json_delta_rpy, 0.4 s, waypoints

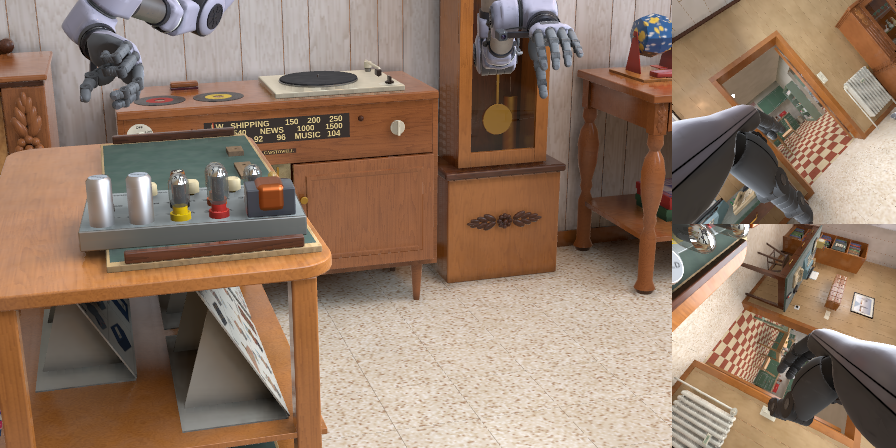R 760 -459 285, 91 -20 -36, 19 98 -6, 36, tips 15 21 124, 23 72 125, 5 72 125, -11 40 66, -27 37 59. L 455 281 250, 59 4 -80, -80 5 -59, 96, tips 15 12 123, 26 -105 124, 5 -106 125, -16 -106 122, -40 -102 103. Base. Camera 2304 -29 573, -95 -4 -31, -4 100 -2

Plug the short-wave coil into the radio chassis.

{"done": true}
